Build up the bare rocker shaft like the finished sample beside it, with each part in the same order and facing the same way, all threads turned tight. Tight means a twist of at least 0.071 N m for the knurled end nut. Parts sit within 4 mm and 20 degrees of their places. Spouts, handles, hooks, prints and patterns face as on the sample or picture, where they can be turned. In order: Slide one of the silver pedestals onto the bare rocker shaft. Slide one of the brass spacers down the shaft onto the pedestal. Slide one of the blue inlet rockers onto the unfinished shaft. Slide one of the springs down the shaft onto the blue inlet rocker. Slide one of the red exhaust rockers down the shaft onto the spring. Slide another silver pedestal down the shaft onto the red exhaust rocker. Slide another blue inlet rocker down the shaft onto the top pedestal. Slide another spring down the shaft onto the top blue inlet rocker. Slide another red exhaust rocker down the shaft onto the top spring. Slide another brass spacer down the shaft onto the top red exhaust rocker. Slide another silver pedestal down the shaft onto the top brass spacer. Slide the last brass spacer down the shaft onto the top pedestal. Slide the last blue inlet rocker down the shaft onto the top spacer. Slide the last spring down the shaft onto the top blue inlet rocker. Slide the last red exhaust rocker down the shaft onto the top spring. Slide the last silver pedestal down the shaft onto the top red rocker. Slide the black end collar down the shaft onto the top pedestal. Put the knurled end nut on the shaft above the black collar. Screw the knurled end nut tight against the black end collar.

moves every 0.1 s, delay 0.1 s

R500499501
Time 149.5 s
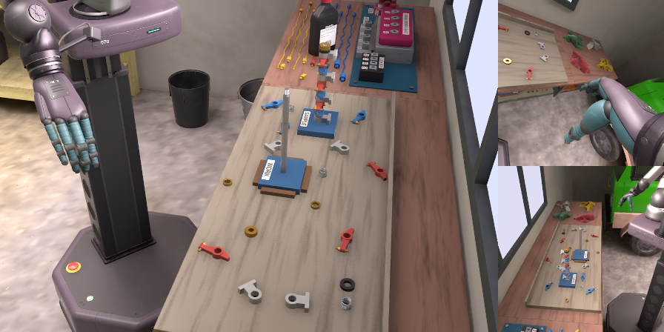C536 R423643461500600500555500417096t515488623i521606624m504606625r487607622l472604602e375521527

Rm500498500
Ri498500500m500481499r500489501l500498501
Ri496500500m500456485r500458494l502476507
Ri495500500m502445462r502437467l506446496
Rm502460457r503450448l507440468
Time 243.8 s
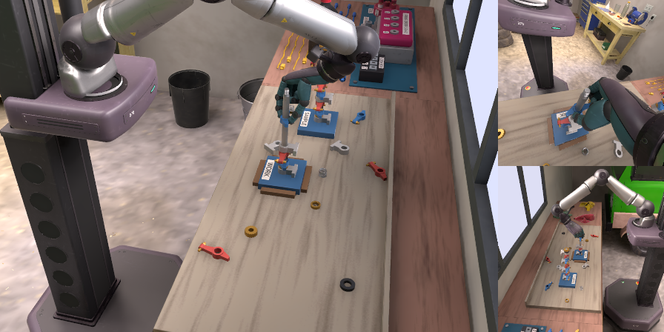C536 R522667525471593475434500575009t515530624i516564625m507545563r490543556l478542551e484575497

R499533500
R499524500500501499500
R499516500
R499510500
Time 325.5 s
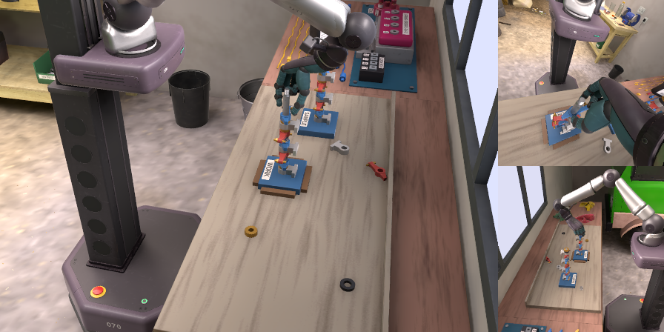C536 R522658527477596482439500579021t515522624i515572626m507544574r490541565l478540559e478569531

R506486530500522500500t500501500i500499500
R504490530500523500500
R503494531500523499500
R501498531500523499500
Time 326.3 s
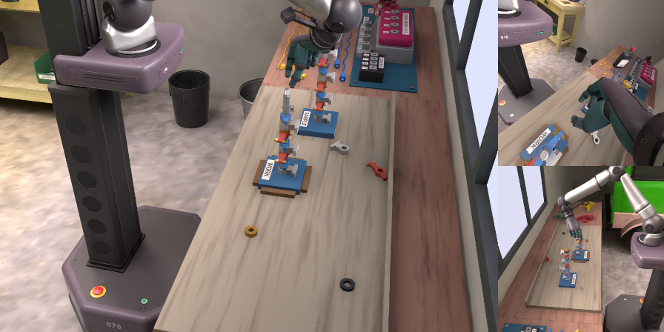C536 R525652549471596497488500599020t515523624i515571626m507544574r490541566l479540559e471560534

R491512530500523500500
R490515530500523500500
R490517530500523500500
R489518530500523499500
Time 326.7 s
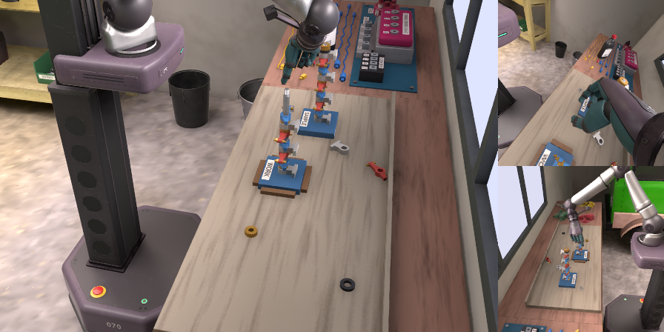C536 R522656560471596505517500599020t515523624i515571626m507544574r490541566l479540559e466555537

R489519531500523499500
R490521531500523499500
R493522532500523499500
R495523533501523499500
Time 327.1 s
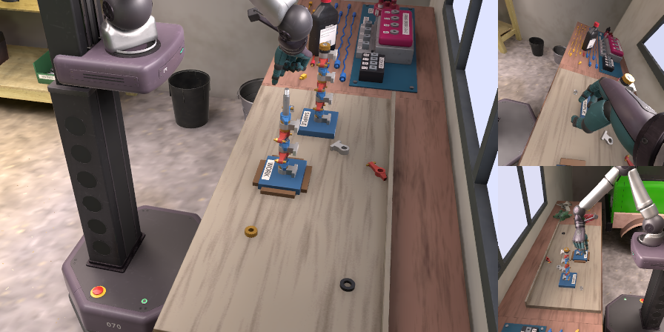C536 R518663571474596512544500590020t515523624i515571626m507544574r490541566l479540559e462552539

R499524534501523500500
R503524535500523500500
R507524534500522500500
R510524533500522499500
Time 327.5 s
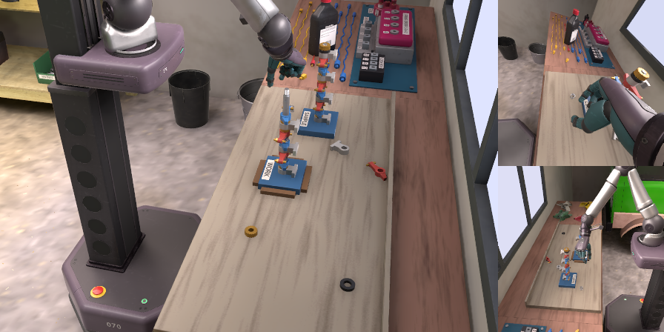C536 R518672584478595520567500574020t515523624i515571626m507544574r490541566l479540559e463553537

R512524530500523499500
R513523526500523499500
R512521522500523500500
R511519517500523500500
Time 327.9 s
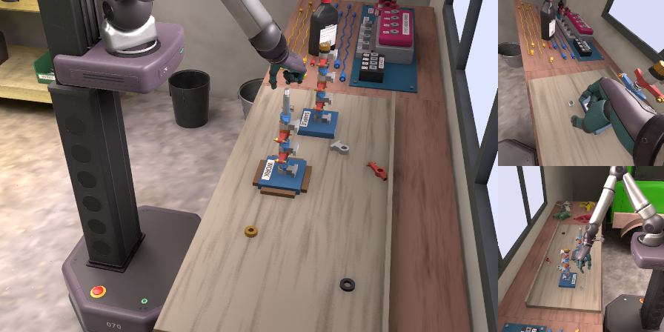C536 R523681595484596525585500553020t515523624i515571626m507544574r490541566l479540559e469562529

R509518514499523500500e507577451
R509518512499523499500e508579459
R508518510500523499500
R507518509500523499500
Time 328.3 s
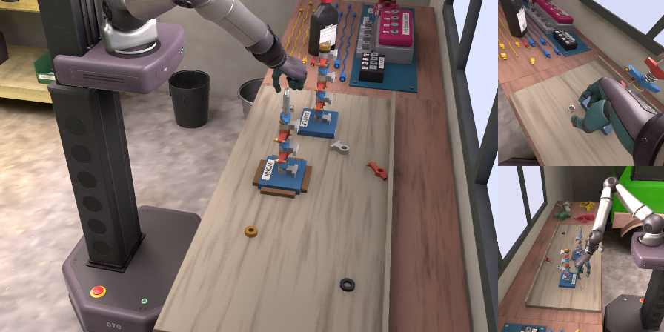C536 R527688601491596528596501528020t515523624i515571626m507544574r490541566l479540559e472587513

R505519507500522499500
R503520506499518499500
R502517504499513500500
Re507520502
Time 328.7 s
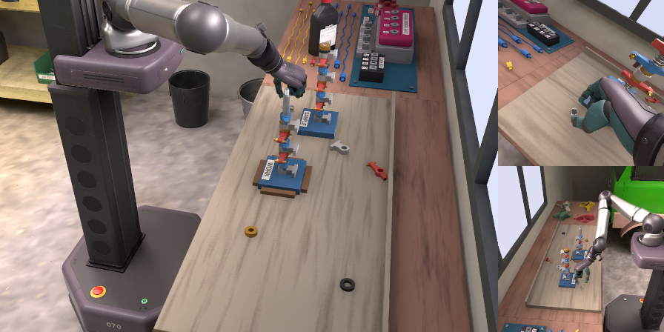C536 R529695604500595530600500502020t515523624i515571626m507544574r490541566l479540559e478607510

R500504500500503500500
hold
hold
hold
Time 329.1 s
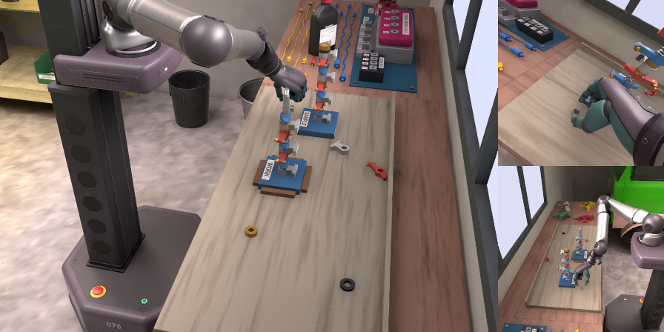C536 R530697604501596529600500495020t515523624i515571626m507544574r490541566l479540559e479613510

hold
R500505499
R502510498
R502515498
R501516499t500504500i500495500
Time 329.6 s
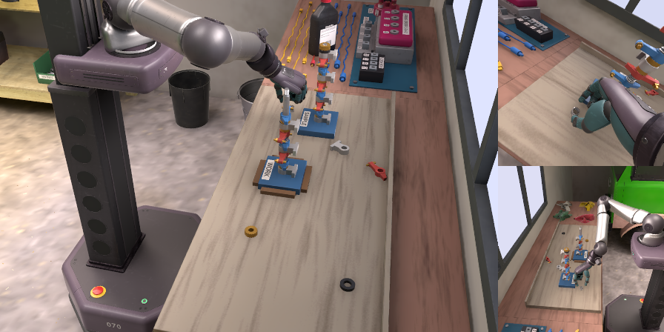C536 R530699604501596529600500495020t515523624i515571626m507544574r490541566l479540559e479614510

R499513500
R499509500t500504500i500494500
R499504500t500504500
Rt500501500i500499500
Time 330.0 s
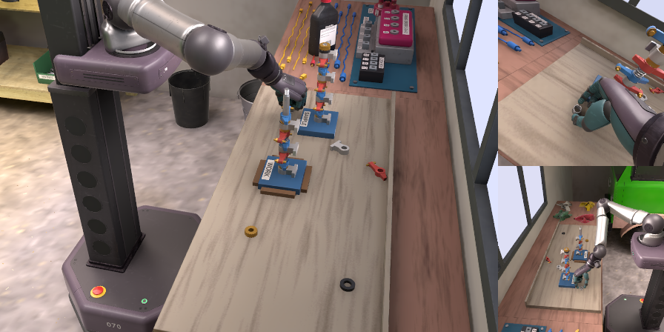C536 R530704604501596529600500495014t515526624i515566626m507544574r490541566l479540559e480618510

Rt500504499i500495498m500500499r500500499
Rt499503500i500494500m499500500r500499500
Rt499503500i500496500
Rt500502500i500499500
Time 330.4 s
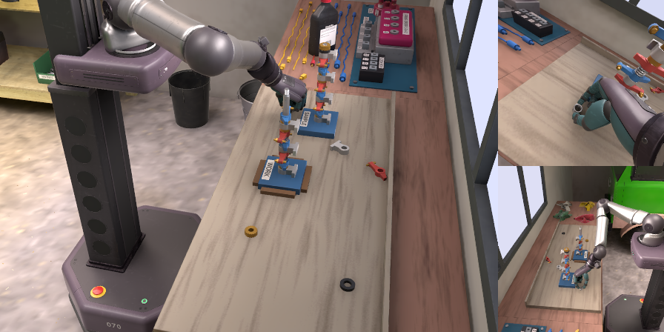C536 R530704604501596529600500495009t515529624i515562625m506544573r490540566l479540559e480618510

Rt501506498i501496498m500500498r500501498l500500498
Rt502511497i502491497m500500497r500500497
Rr500500497l501500497
Rt501511498i501490497m500500497r500500497
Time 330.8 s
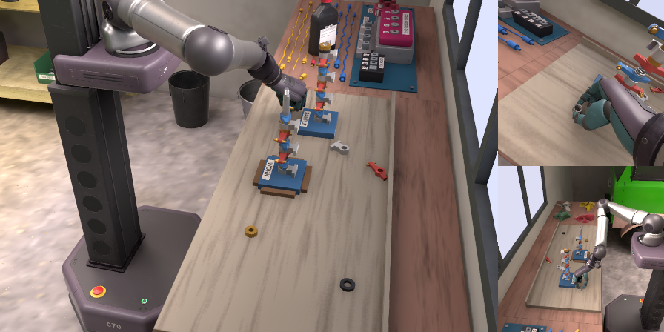C536 R530704604501596529600500495007t515531624i516561625m506544572r490540564l479540558e480618510

Rm500500497r500500497l501501498
Ri501489497m500500497r500500497l500500498
Rm500500497r500500497l500500498
hold
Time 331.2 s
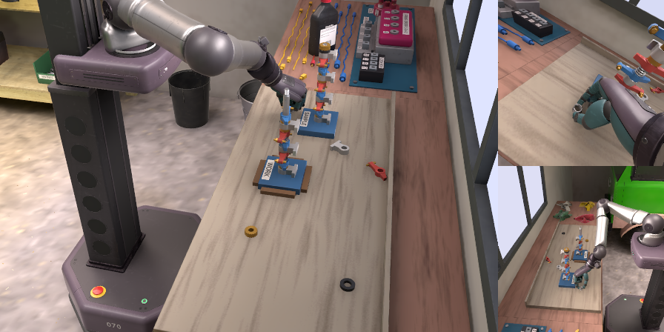C536 R530704604501596529600500495007t515531624i515561625m506544568r490540560l479540555e480618510

Rm500500497r500501497l500501498
R499499500
R499493499500499500500t502511497m500500497l500501498
R498485497
